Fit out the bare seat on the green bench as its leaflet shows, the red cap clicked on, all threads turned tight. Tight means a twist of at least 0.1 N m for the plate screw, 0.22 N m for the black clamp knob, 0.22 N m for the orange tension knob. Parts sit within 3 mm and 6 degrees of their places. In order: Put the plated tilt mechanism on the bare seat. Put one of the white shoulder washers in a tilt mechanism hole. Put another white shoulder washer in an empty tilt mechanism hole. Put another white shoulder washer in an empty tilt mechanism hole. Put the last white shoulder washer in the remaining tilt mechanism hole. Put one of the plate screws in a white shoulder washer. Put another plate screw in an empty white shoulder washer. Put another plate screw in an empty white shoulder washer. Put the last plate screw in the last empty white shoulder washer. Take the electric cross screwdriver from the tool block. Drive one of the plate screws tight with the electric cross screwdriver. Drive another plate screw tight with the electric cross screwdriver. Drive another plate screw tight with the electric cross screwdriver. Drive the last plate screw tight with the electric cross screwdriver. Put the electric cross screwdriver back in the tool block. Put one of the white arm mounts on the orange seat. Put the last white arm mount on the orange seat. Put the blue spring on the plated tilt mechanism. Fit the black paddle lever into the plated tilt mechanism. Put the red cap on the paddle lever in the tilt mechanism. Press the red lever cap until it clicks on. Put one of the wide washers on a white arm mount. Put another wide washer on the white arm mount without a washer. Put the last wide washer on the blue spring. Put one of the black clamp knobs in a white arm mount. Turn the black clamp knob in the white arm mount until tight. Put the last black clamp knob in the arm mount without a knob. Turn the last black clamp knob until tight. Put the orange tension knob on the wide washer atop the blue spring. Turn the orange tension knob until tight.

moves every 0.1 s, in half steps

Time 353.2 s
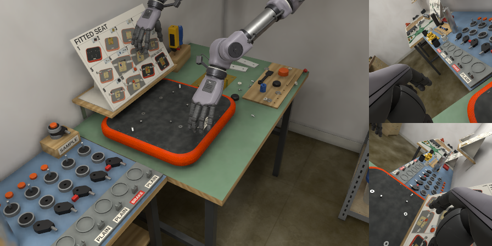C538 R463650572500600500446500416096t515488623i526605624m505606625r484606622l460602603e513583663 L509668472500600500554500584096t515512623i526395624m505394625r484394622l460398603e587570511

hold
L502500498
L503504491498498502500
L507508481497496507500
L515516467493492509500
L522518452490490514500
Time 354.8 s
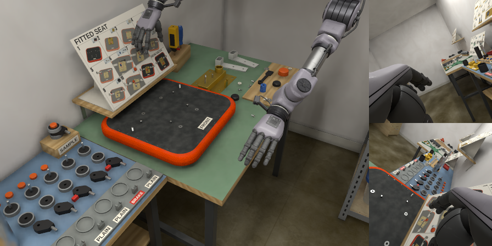C538 R463650572500600500446500416096t515488623i526605624m505606625r484606622l460602603e513583663 L540672434454580462537557574096t515512623i526395624m505394625r484394622l460398603e622605519

L518374501459546535500
L556352474460550529500
L576352469468554516500
L585366487478558500500
L588394513487556484500
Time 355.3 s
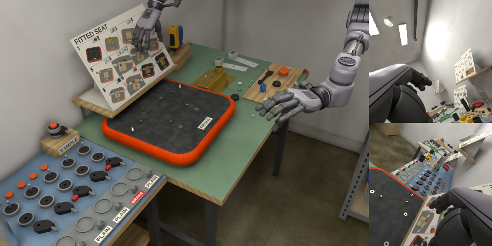C538 R463650572500600500446500416096t515488623i526605624m505606625r484606622l460602603e513583663 L554636432424558472550581532096t515512623i526395624m505394625r484394622l460398603e644610519

L592418525493550469500
L599432532499542458500
L603446531503530449500
L605456531507518444500
L604460525507508444500
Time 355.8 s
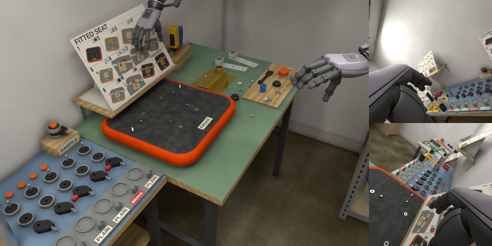C538 R463650572500600500446500416096t515488623i526605624m505606625r484606622l460602603e513583663 L581621440447585494584553510096t515512623i526395624m505394625r484394622l460398603e666606513

L599462521505498446500
L594462518503490449500
L586462516502486455500
L573466512499484462500
L561468510498484468500
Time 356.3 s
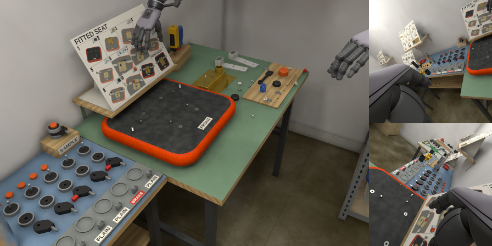C538 R463650572500600500446500416096t515488623i526605624m505606625r484606622l460602603e513583663 L607612445488599493597513519096t515512623i526395624m505394625r484394622l460398603e680601510

L546474508498486476500
L534480506499490484500
L519488505500494490500
L506494501499498496500
hold
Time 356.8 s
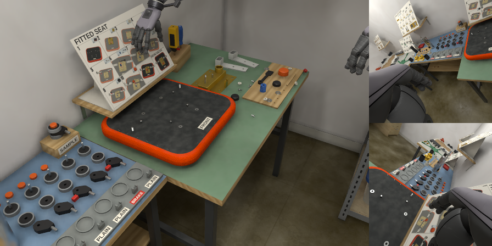C538 R463650572500600500446500416096t515488623i526605624m505606625r484606622l460602603e513583663 L615607446502600492596500527096t515512623i526395624m505394625r484394622l460398603e684598508

hold
R505480485500492502500t500501500i500499500m500499500r500499500l500499501
R511458468500484502500t500504501i500496501m500495500r500495500l501497502
R515436449502474502500t500508501i499493501m500492500r501492500l501494503
R520424438503468504500t500508501i499491501m500490500r501490500l502493504
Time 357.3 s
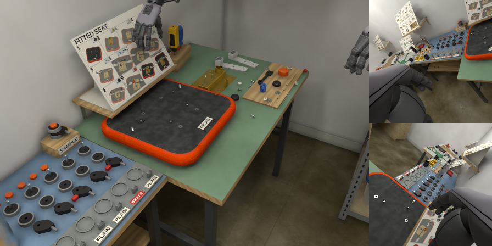C538 R465642566499600501456500410094t515492624i525601625m505602625r484601622l461599605e509582661 L615607446502600492596500527096t515512623i526395624m505394625r484394622l460398603e684598508

R523414431501466504500t500507500i499495500m500495500r500495500l501496502
R523412431501466504500t500505500i500496500m500495500r500495500l501496502
R523414431501466504500t500504500i500496500m500496500r500496500
R523414431501466504500t500505501i500498500m500498500
R522412429501464504500t500512501i500495500m500497500
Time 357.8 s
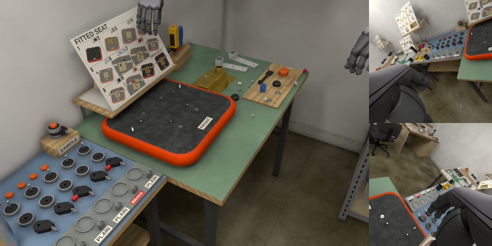C538 R471619547494600500487500401077t515501624i525592626m505593625r485592622l463592608e502587646 L615607446503600492596500527096t515512623i526395624m505394625r484394622l460398603e683598508

R521414431501466504500t500501500i500499500m500499500
R520422440501468504500t500504500i500498500m500498500
R519432448501472504500t500494499i500501500m500499500
R513448459501480504500m500499500
R509466472500488502500m500501500
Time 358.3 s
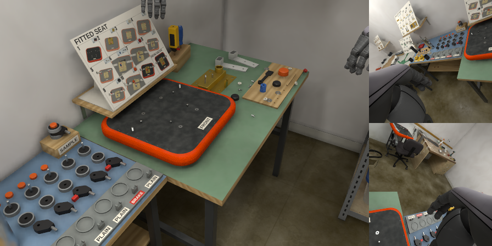C538 R475599532490599499514500401073t515503624i525591626m505591625r485592622l463592608e501596618 L615607446502600491596500527096t515512623i526395624m505394625r484394622l460398603e683598508

R504484487500494500500m500501500
hold
hold
hold
B499502497
